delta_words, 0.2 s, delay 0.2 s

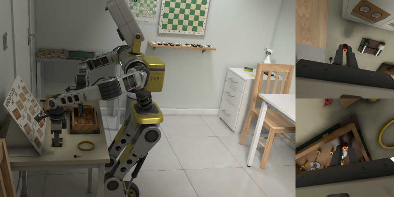R -318 820 1732, 0 100 0, 4 0 100, 18. L -351 791 1323, 0 100 0, -21 0 98, 11. Base. Camera 854, 4 37 93, 99 -11 0

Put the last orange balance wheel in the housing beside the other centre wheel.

R left 16 up 53 away 10 cw 14 open 5 L right 10 up 33 away 56 tipaway 0 close 11 B500500500
